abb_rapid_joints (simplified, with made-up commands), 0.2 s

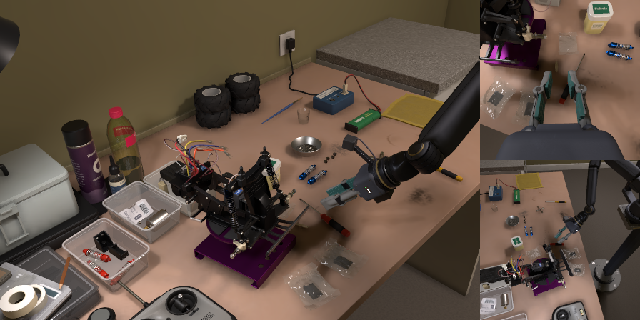R joints 57 73 51 136 5 -45 107, 531 19 102, 71 25 -66, 34 -94 2, 28. Camera 53 673 738, 64 -54 -55, -67 -74 -7
MoveAbsJ [57.2,73.1,50.6,135.6,5.3,-44.5,106.5], v10, fine, tool0;
g_MoveTo 28.5;

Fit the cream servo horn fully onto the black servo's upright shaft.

MoveAbsJ [55.0,74.0,48.4,134.5,2.3,-45.3,110.5], v60, fine, tool0;
